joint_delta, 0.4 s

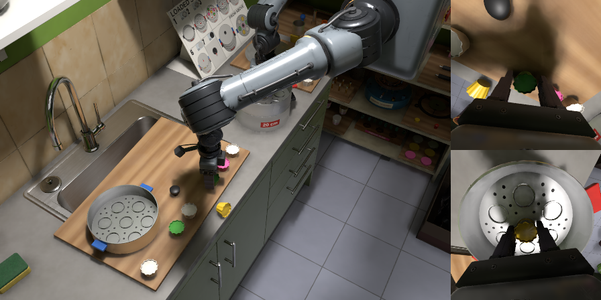R joints 77 11 -114 95 -65 -14 60, 379 -25 104, 0 0 -100, -92 -39 0, 44. L joints 74 58 -124 101 -45 -17 -25, 351 354 40, 0 0 -100, 44 -90 0, 53. Torso joints 666. Base. Camera -164 1062 1138, 36 -56 -74, -85 -53 -1

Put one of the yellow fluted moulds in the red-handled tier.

R499500499499501500499515 L500500500500500500500460 B500500500
